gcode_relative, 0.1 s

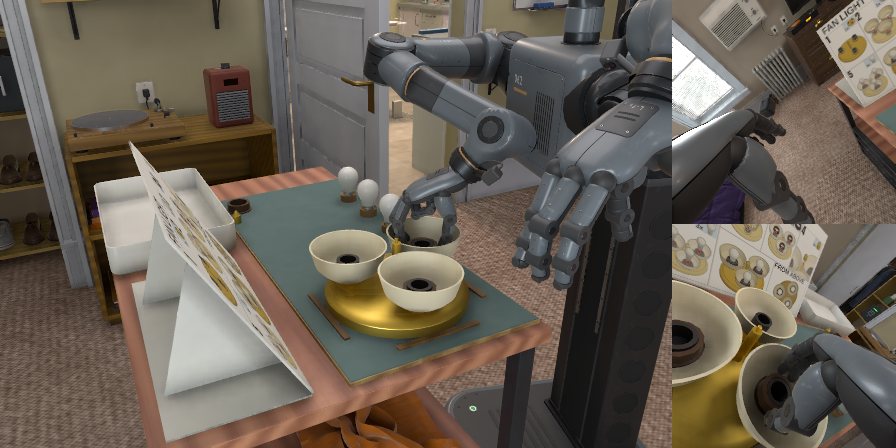R 378 150 83, 5 -1 -100, 92 -40 5, 49, tips 16 12 124, 26 78 125, 6 78 125, -14 43 57. L 352 572 277, 0 0 -100, -94 -35 1, 96, tips 17 13 122, 29 -106 123, 6 -107 125, -18 -107 121. Camera 630 1012 518, -11 -90 -41, -99 13 -3

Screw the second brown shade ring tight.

T1 G91 G1 X-0.1 Y-0.1 Z4.3 A0.0 B-0.1 C6.5 S53.9
T1 M100 (ring) -0.2 -0.2 1.6
